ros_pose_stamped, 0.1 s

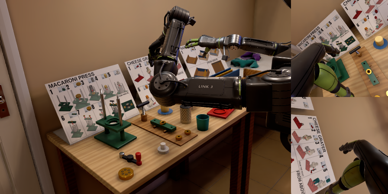R 685 -282 293, 83 -14 -54, 49 65 58, 96, tips 15 -12 123, 23 106 124, 6 106 125, -10 40 66, -22 39 60. L 536 142 330, 0 0 -100, -100 0 0, 96, tips 15 12 123, 23 -106 124, 6 -106 125, -10 -40 66, -22 -39 60. Base. Camera -205 918 611, 69 -62 -36, -69 -72 -8
right_pose: {position: {x: 0.6846, y: -0.2816, z: 0.2930}, orientation: {x: 0.396, y: 0.785, z: 0.140, w: 0.456}}
right_gripper: {position: 0.0960}
right_thumb: {thumb_x: 0.0151, thumb_y: -0.0123, thumb_z: 0.1230}
right_index: {index_x: 0.0233, index_y: 0.1056, index_z: 0.1243}
right_middle: {middle_x: 0.0061, middle_y: 0.1063, middle_z: 0.1253}
right_ring: {ring_x: -0.0098, ring_y: 0.0404, ring_z: 0.0663}
right_little: {little_x: -0.0217, little_y: 0.0392, little_z: 0.0601}
left_pose: {position: {x: 0.5363, y: 0.1421, z: 0.3301}, orientation: {x: 0.707, y: -0.707, z: -0.001, w: 0.000}}
left_gripper: {position: 0.0960}
left_thumb: {thumb_x: 0.0151, thumb_y: 0.0123, thumb_z: 0.1230}
left_index: {index_x: 0.0232, index_y: -0.1055, index_z: 0.1243}
left_middle: {middle_x: 0.0059, middle_y: -0.1062, middle_z: 0.1253}
left_ring: {ring_x: -0.0098, ring_y: -0.0404, ring_z: 0.0663}
left_little: {little_x: -0.0217, little_y: -0.0392, little_z: 0.0601}
base: {forward: 0.0000, left: 0.0000, turn_left: 0.000}

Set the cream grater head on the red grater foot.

right_pose: {position: {x: 0.6824, y: -0.3102, z: 0.2534}, orientation: {x: 0.530, y: 0.775, z: 0.132, w: 0.318}}
right_thumb: {thumb_x: 0.0149, thumb_y: -0.0120, thumb_z: 0.1231}
right_index: {index_x: 0.0226, index_y: 0.1056, index_z: 0.1243}
right_middle: {middle_x: 0.0054, middle_y: 0.1063, middle_z: 0.1253}
right_ring: {ring_x: -0.0098, ring_y: 0.0406, ring_z: 0.0665}
right_little: {little_x: -0.0214, little_y: 0.0395, little_z: 0.0604}
left_pose: {position: {x: 0.5364, y: 0.1420, z: 0.3302}, orientation: {x: 0.707, y: -0.707, z: -0.001, w: 0.000}}
left_thumb: {thumb_x: 0.0150, thumb_y: 0.0120, thumb_z: 0.1231}
left_index: {index_x: 0.0226, index_y: -0.1056, index_z: 0.1242}
left_middle: {middle_x: 0.0055, middle_y: -0.1062, middle_z: 0.1253}
left_ring: {ring_x: -0.0098, ring_y: -0.0406, ring_z: 0.0665}
left_little: {little_x: -0.0214, little_y: -0.0395, little_z: 0.0604}
